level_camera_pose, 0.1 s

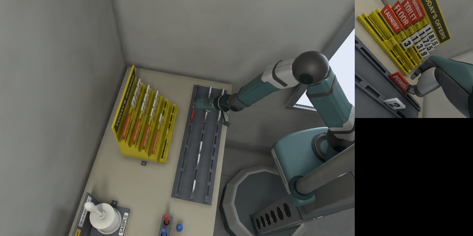R 134 1155 656, -10 95 29, -97 -17 20, 9, tips 15 29 124, 15 65 125, 7 43 74. Base. Camera 1245, 2 88 47, 100 -3 0
R533789414490595529403483520009t500500500i500500500m500500500 B500500500

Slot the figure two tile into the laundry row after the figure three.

R541792417494595531403487520009t500499500
